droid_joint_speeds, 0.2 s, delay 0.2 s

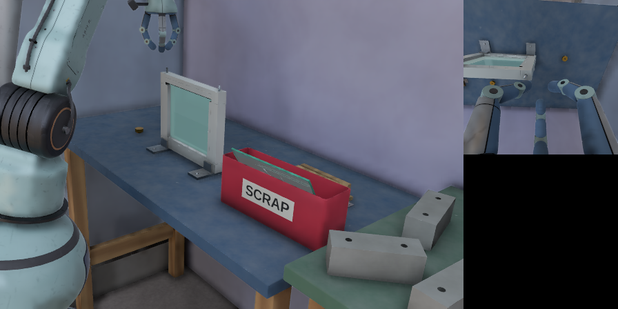R joints -54 21 68 -9 84 -23, 338 418 292, 0 1 -100, 22 98 1, 31, tips 0 -25 145, 19 11 145, -20 12 145. Torso joints 146. Base. Camera -85 -907 512, 42 83 -36, 90 -43 5

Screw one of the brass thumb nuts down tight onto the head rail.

[-0.23, 0.48, -0.44, -0.05, 0.03, -1.39, 0.72, 0.000, 0.000, 0.000, 0.000, 0.000, 0.000, 0.000, 0.000, 0.000, 0.000, 0.000, 0.000, 0.00]
